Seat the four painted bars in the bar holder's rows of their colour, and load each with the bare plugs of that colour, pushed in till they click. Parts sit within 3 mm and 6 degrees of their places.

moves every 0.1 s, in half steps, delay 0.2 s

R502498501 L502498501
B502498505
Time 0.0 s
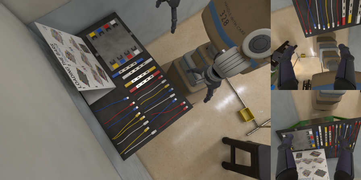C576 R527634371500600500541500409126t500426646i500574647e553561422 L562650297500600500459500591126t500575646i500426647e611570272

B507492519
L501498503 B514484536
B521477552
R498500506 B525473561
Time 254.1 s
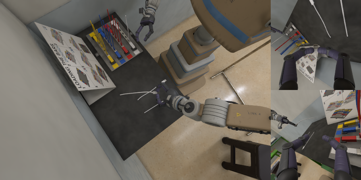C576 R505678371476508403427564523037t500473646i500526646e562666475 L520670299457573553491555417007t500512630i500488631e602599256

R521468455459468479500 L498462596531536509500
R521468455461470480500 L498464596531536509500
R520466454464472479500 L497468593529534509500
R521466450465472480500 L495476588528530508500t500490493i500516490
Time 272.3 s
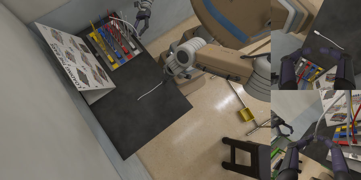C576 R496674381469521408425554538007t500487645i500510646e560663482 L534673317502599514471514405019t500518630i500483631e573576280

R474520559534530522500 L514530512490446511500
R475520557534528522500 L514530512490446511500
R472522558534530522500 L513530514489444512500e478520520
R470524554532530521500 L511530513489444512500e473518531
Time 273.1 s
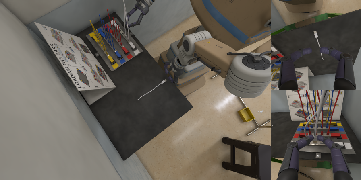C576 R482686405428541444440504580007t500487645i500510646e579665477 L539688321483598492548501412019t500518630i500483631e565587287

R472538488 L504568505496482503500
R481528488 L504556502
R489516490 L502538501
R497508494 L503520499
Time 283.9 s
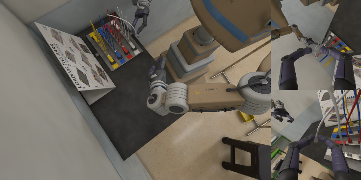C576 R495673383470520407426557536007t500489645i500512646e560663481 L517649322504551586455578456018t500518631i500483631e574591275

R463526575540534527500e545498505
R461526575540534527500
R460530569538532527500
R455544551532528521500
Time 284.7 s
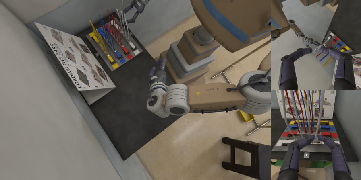C576 R476689411427542447442502581007t500489645i500512646e576664479 L517648321505551586455578456018t500518631i500483631e574590275

R491516491
R496506495
hold
hold
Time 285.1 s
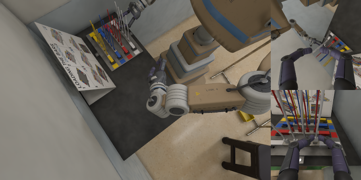C576 R471696409424541450444498583007t500489645i500512646e574666473 L516648321505551586455578456018t500518631i500483631e574590275

hold
hold
hold
hold
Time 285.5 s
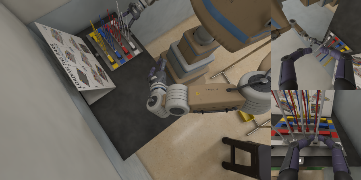C576 R470696409424541450444498583007t500489645i500512646e574666472 L517648321505551586455578456018t500518631i500483631e574590275

hold
R503498499
R503500499500502500500
R503502499
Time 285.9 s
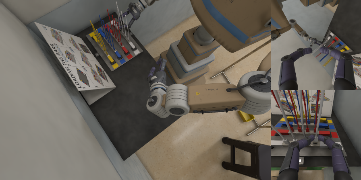C576 R470696409424541450444498583007t500489645i500512646e574666472 L517648321505551586455578456018t500518631i500483631e574590275

R503504499
R503506499
R500506500
R500506500
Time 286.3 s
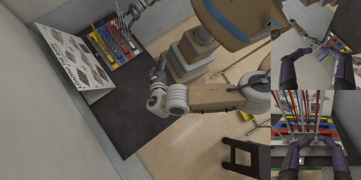C576 R471697409424542450445498583007t500489645i500512646e574667471 L517648321505551586455578456018t500518631i500483631e574590275

R502506501
hold
hold
R502502501
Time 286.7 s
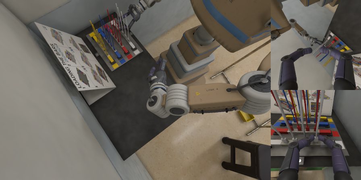C576 R470698408424541450445498583007t500489645i500513646e574667471 L517648321505551586455578456018t500518631i500483631e574590275

hold
hold
R502504501
R502508501
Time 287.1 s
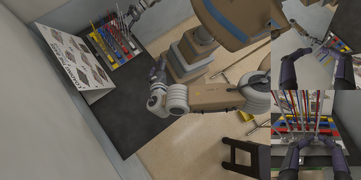C576 R470699408424541450445498583007t500489645i500513646e574667471 L517648321505551586455578456018t500518631i500483631e574590275

R504510502
R504512502
R504516502
R502516501
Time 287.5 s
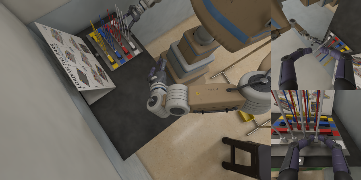C576 R470700408423541450445498583006t500489645i500513646e574667471 L517648320505551586454578456018t500518631i500483631e574590275

R502510501
hold
hold
R502504501t500519491i500469483
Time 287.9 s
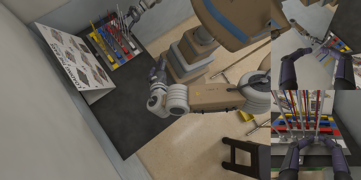C576 R470701408423541450445498583006t500489645i500513646e574667471 L517648321505551586454578456018t500518631i500483631e574590275

R502498501t500507497i500487495
R501496503t500499500i500501500
R503496504t500497500i500503500
R506490510t500496500i500505500
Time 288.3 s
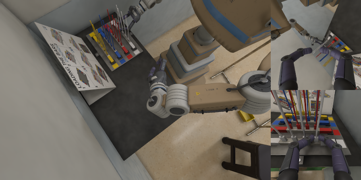C576 R470701408424541450445498583007t500489645i500513646e574667471 L517648321505551586455578456018t500518631i500483631e574590275

R517480520t500486500i500513500
R539464534t500485500i500511500
R557450543t500489500i500508500
R560440545t500497500
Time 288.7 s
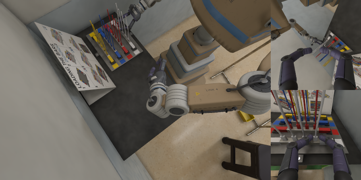C576 R472699410424542450445498583019t500482646i500518647e576666473 L516648320505551586455578456018t500518631i500483631e574590275

R554440539
R540454527
R527468518
R513482509
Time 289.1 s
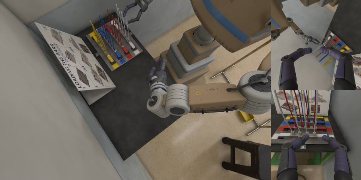C576 R484687420424542450445498583037t500473646i500526647e588659484 L517648321505551586454578456018t500518631i500483631e574590275

R505492503
hold
hold
hold
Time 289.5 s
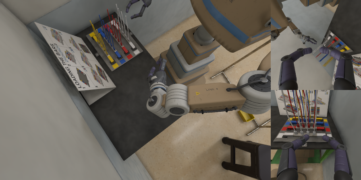C576 R486684421424542450445498583037t500473646i500526647e589658486 L517648321505551586455578456018t500518631i500483631e574590275

hold
hold
hold
hold
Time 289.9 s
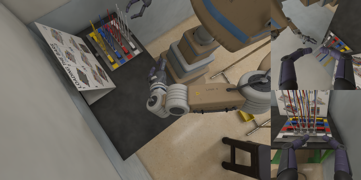C576 R486684421424542450445498583037t500473646i500526647e589658486 L517648321505551586455578456018t500518631i500483631e574590275

hold
hold
hold
hold
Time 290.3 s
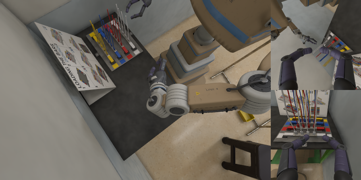C576 R486684421424542450445498583037t500473646i500526647e589658486 L517648321505551586455578456018t500518631i500483631e574590275

done
